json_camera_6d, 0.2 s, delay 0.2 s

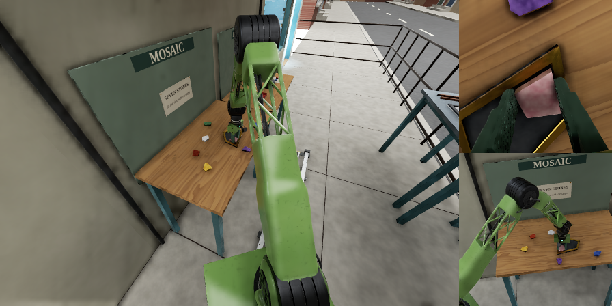R 39 -88 1143, 0 72 69, -58 57 -59, 43. Base. Head -14 44. Camera 1610, 0 -72 -70
{"arm": {"position": [0.039, -0.088, 1.143], "rotation": [0.815, 0.401, -0.419, -0.580, 0.565, -0.587], "gripper": 0.043}, "base": [0.000, 0.000, 0.000], "head": [-0.243, 0.769]}

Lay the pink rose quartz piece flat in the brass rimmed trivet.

{"arm": {"position": [0.040, -0.082, 1.146], "rotation": [0.815, 0.401, -0.419, -0.580, 0.565, -0.587], "gripper": 0.038}, "base": [0.000, 0.000, 0.000], "head": [-0.244, 0.769]}
